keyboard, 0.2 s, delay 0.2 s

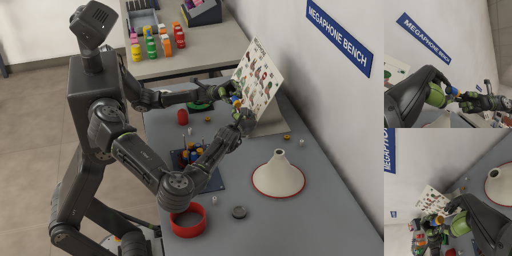R 98 913 1328, -17 -1 98, 85 50 15, 32, tips 15 23 125, 23 70 126, 6 70 125, -10 40 66, -22 39 60. L 82 912 1412, 20 -1 -98, -75 64 -16, 10, tips 15 -29 124, 16 -64 126, 7 -45 63, -10 -42 56, -22 -41 51. Base. Camera 1163, -5 59 80, 100 8 0

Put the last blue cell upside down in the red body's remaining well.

R> f2 s13 k4 q1 l2 L> a4 f1 e3 l3 x10
